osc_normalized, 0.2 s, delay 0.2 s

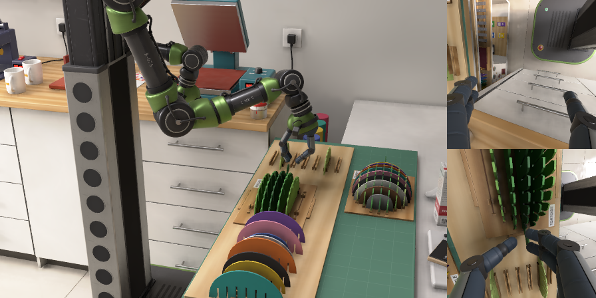R 481 31 112, -21 -1 -98, -98 1 21, 12, tips 0 -15 145, 12 14 147, -12 14 146. L 110 222 111, 31 0 -95, -95 0 -31, 126, tips 0 75 145, 12 -74 147, -12 -74 147. Base. Camera 768 -1591 859, -27 87 -40, 96 29 -2

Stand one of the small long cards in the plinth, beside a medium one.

[-0.094, 0.274, -0.030, 0.000, -0.077, 0.000, 0.80, 0.000, 0.000, 0.000, 0.000, 0.000, 0.000, 0.000, 0.000, 0.000, 0.000, 0.000, 0.000, 0.000, 0.000, 0.000, -1.00, 0.000, 0.000, 0.000, 0.000, 0.000, 0.000, 0.000, 0.000, 0.000, 0.000, 0.000, 0.000]
